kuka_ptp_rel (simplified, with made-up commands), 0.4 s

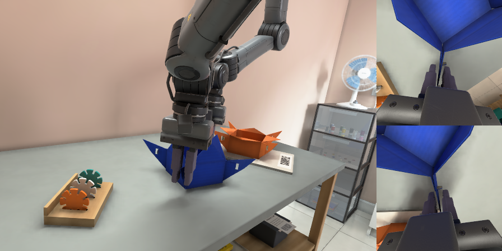R joints -10 24 -56 94 -13 -68 -16, 164 -83 53, 0 0 -100, 100 -4 0, 16. L joints -8 36 -54 98 -27 -60 -8, 168 170 53, 0 0 -100, -100 4 0, 16. Torso joints 660. Base. Camera 69 624 270, 21 -95 -23, -97 -24 11

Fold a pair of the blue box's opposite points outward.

R: PTP_REL {A1 -7.16, A2 -2.81, A3 12.31, A4 13.44, A5 -12.35, A6 -11.30, A7 -4.04}
R: GRIP(11.0)
L: PTP_REL {A1 -8.22, A2 2.02, A3 9.90, A4 15.51, A5 -10.05, A6 -8.17, A7 10.72}
L: GRIP(10.9)
